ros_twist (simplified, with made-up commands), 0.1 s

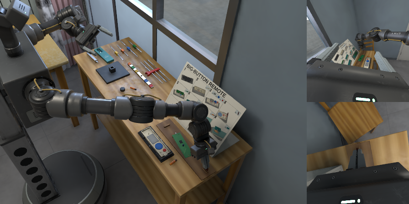R 578 -701 49, -1 -39 -92, -100 2 0, 3. L 404 -104 443, 33 -94 -7, -87 -28 -40, 110. Base. Camera 10 -1120 1133, 39 59 -71, 83 -56 0

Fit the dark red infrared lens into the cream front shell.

right_twist: {linear: {x: -0.036, y: 0.063, z: 0.076}, angular: {x: -0.01, y: 0.01, z: 0.56}}
right_gripper: {position: 0.000}
left_twist: {linear: {x: 0.000, y: 0.000, z: 0.000}, angular: {x: 0.00, y: 0.00, z: 0.00}}
left_gripper: {position: 0.110}
cmd_vel: {linear: {x: 0.000, y: 0.000}, angular: {z: 0.00}}
